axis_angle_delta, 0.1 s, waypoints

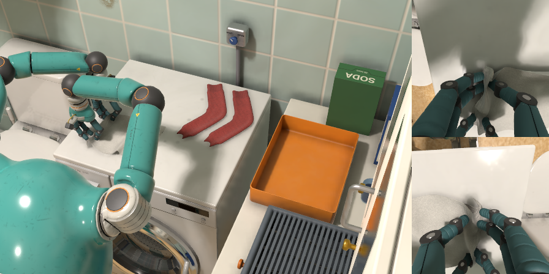R 448 138 869, 5 0 -100, 1 100 0, 15, tips 0 -29 146, 12 6 148, -12 0 146. L 553 126 866, -4 -1 -100, -1 -100 1, 3, tips 0 20 144, 12 -1 145, -12 2 146. Base. Camera -564 -744 2181, 63 28 -72, 37 -93 -3

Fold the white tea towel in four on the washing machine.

right position: 0.0 -0.2 -0.6; rotation: -0.86 -0.04 0.51 1.1; gripper: 0.0; thumb: 0.0 1.2 -0.3; index: 0.0 -1.0 -0.5; middle: 0.0 -0.7 -0.4
left position: 0.1 0.1 -0.3; rotation: 0.64 0.36 0.68 1.0; gripper: 0.0; thumb: 0.0 -2.6 -1.2; index: 0.0 1.8 -1.0; middle: 0.0 2.0 -1.2
base: 0.0 0.1 0.0
